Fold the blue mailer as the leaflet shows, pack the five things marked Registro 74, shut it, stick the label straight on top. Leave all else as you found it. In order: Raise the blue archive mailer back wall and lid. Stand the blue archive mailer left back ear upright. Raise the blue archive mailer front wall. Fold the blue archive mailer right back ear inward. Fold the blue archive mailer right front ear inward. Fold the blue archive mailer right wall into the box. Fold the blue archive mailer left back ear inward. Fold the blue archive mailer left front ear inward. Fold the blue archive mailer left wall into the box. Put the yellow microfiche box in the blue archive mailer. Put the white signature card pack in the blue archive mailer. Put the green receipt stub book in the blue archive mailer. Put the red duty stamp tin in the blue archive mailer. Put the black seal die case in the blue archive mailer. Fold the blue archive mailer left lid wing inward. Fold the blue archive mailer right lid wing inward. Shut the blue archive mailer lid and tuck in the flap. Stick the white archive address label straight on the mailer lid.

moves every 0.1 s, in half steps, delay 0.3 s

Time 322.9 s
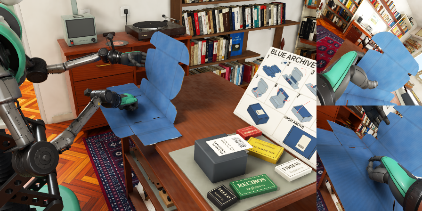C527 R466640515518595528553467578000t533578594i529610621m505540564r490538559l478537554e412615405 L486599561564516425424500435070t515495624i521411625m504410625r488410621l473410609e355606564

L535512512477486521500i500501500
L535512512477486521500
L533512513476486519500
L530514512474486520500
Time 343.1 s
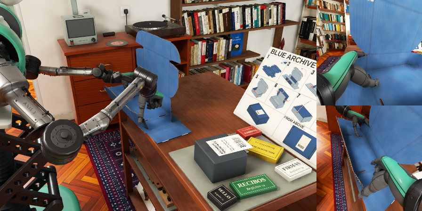C527 R485624485487599504529499596072t516488623i515606624m506544574r490540566l478539559e438594393 L476631554560560448421540454072t522493625i521404625m504408625r488412621l472410609e344605568

R499504467504536507500i500501500
R499504467503538505500t500498499
R498502470502538504500
R498502474498538501500
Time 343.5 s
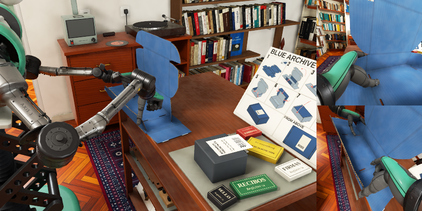C527 R485624482485599507540499592069t515490624i515604624m506544574r490540566l478539559e436594389 L476631554560560448421540454072t522493625i521404625m504408625r488412621l472410609e344605568

R498500479497538499500
R496500484496538497500
R495500489496540497500
R490502498497540499500
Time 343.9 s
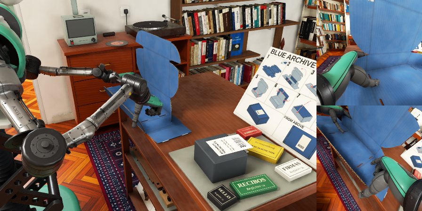C527 R485625475485598513565500576071t515488623i515606624m506544574r490540566l478539559e429593381 L476631554560560448421540454072t522493625i521404625m504408625r488412621l472410609e344605568

R486502507498538501500
R491500518498534501500
R512500532499526498500
R527500549499518498500
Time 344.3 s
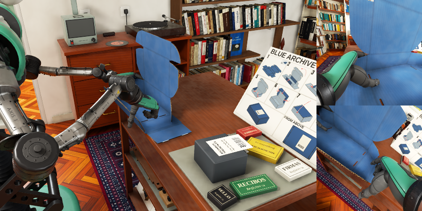C527 R483625474490598515582500557072t516488623i515606624m506544574r490540566l478539559e427595380 L476631554560560448421540454072t522493625i521404625m504408625r488412621l472410609e344605568

R525502572497508499500
R507500590495502498500
R485498599488500495500
R473496585486500494500
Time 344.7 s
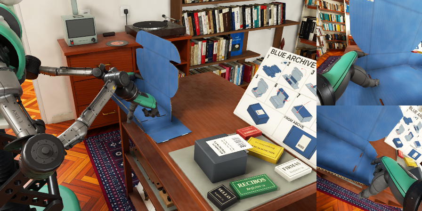C527 R485625479493598516591500540072t516488623i515606624m506544574r490540566l478539559e428600388 L476631554560560448421540454072t522493625i521404625m504408625r488412621l472410609e344605568

R480496550
R495500516496500497500
hold
hold
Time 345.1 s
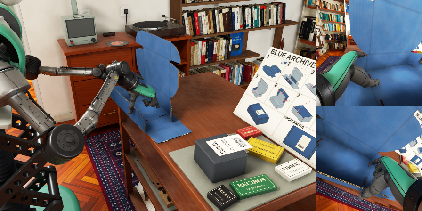C527 R483624497496599510592500540072t515488622i515606624m506544574r490540566l478539559e434604407 L476631554560560448421540454072t522493625i521404625m504408625r488412621l472410609e344605568

hold
Rt501501500
hold
Rt501503500
Rt501504501
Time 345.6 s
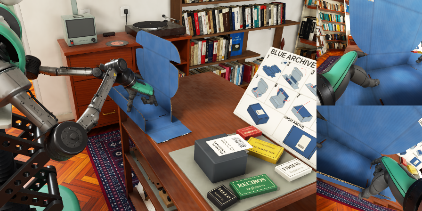C527 R482624499497600508592500540072t515488622i515606624m506544574r490540566l478539559e434604409 L476631554560560448421540454072t522493625i521404625m504408625r488412621l472410609e344605568

Rt501504501
hold
R504500491503500501500t500506502i499496501
R522496458514500502500t500503501i500499500
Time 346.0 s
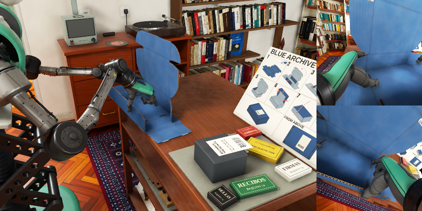C527 R482624499497600508592500540070t516490623i515606624m506544574r490540566l478539559e434604409 L476631554560560448421540454072t522493625i521404625m504408625r488412621l472410609e344605568

R537494421527500505500t500505502i500497501
R538494401531500505500t499503500i500500501
R525500403530498503500t499504501i500497501e454472385
R511506410528498502500t498503501
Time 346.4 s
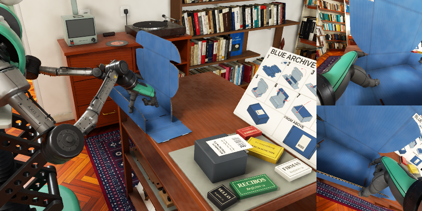C527 R485623494496599514592498540065t516493624i515603624m506544574r490540566l478539559e433604405 L476631554560560448421540454072t522493625i521404625m504408625r488412621l472410609e344605568

R502512414525498501500
R497516414525498501500
R496518415525496501500t500502500i500502500m500500498r500500499l501500499
R496518415525496501500t501499499m500500499r500500501l501500500
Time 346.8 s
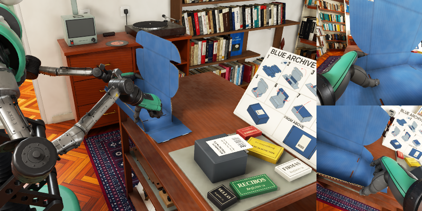C527 R489623476494594534591492540059t515497625i515598626m506544574r490540566l478539559e424599382 L476631554561560448421540454072t522493625i521404625m504408625r488412621l472410609e344605568

R496518419525498501500t501500499i500497499m500500501
R492522430522498500500t500501499i500498499m500500501r500500501
R485528443521496501500t500503499i500495499
R482534451520496499500t500504500i500496500
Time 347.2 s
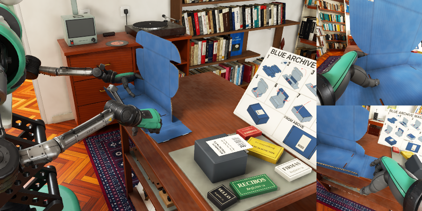C527 R488626459493586550590484540058t515498625i515598626m506544573r490540566l479539559e412589365 L476631554561560448421540454072t522493625i521404625m504408625r488412621l472410609e344605568

R480538454520496499500t500505500i500494500
R479538457520496499500t500506500i500494500
R479532462518496500500t500504500i500497500m500500499r500500499l500500499
R487520478t500504500i500497500m500500498r500500498l500500498
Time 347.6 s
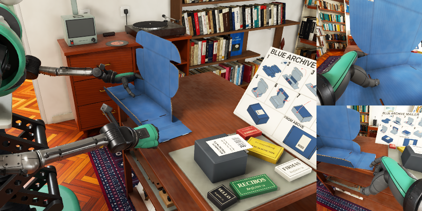C527 R485632448493578562590478539052t515501624i515592625m506544574r490540566l479539559e403582358 L476631554561560448421540454072t522493625i521404625m504408625r488412621l472410609e344605568

R496508493504498500500t500502500i500497500m500499500r500500499l500499500
Rt500501500i500499500m500500501r500500501l500500501
hold
Rr500500501
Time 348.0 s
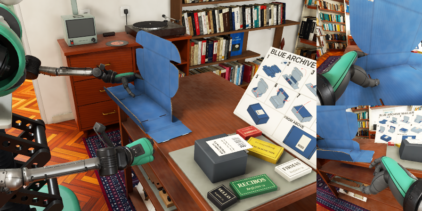C527 R481637441492572569589474538044t515506624i515587625m506544573r490540565l479539558e391592363 L476631554561560448421540454072t522493625i521404625m504408625r488412621l472410609e344605568

hold
R500500500
hold
R500500500
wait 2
R510456506498500501500t500497500i500503500
R521416514494500501500t500491500i500509500
R536412531484496504500t500486500i500514500e586410457
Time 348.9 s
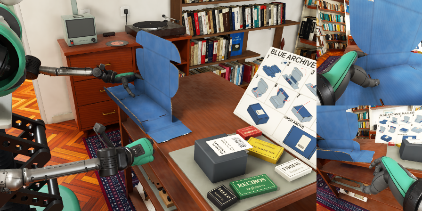C527 R481637441491572569589474538043t515507624i515587625m506544574r490540566l479539560e391593363 L476631554561560448421540454072t522493625i521404625m504408625r488412621l472410609e344605568

R546442544474492506500t500484499i500513499
R546470544471492505500i500510498
R538486535475494504500
R530496525478496504500e570450514
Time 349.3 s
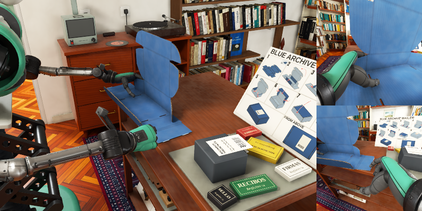C527 R485624444490575566589477540056t515499625i515596626m506544574r490540566l479539560e399583358 L476631554561560448421540454071t522493625i521404625m504408625r488412621l472410609e344605568

R533496522478496504500e549504527
R539498530473496504500e540562545
R543498541471494505500e548584565
R546496548467492505500
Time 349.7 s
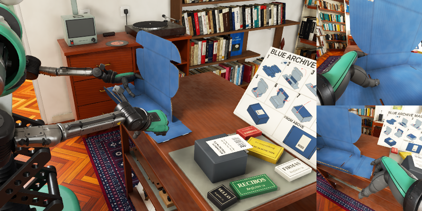C527 R492621451484585550587488548071t515488623i515604624m506544574r490540566l479539560e420566357 L476631554560560448421540454072t522493625i521404625m504408625r488412621l472410609e344605568

R551492553462492505500
R554492554461492506500
R554492554461492506500
R553494552462490505500
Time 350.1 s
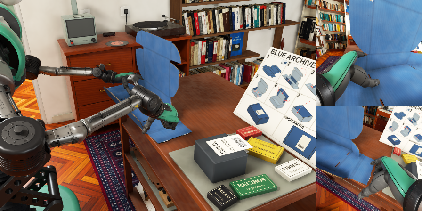C527 R500621458478592532585502553071t515488623i515604624m506544574r490540566l479539560e430579369 L476631554560560448421540454072t522493625i521404625m504408625r488412621l472410609e344605568

R551496553462490505500
R550508551462490505500
R547522550464492504500
R532538533475494504500
